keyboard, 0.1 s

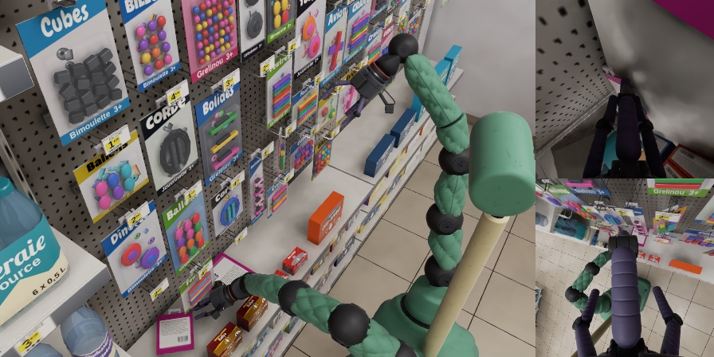R 196 763 1081, -64 76 -10, -16 0 99, 102. L -265 1520 902, -84 53 -14, 52 85 9, 28. Camera 1557, 0 69 73, 100 0 0

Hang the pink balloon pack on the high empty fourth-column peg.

L> f5 s1
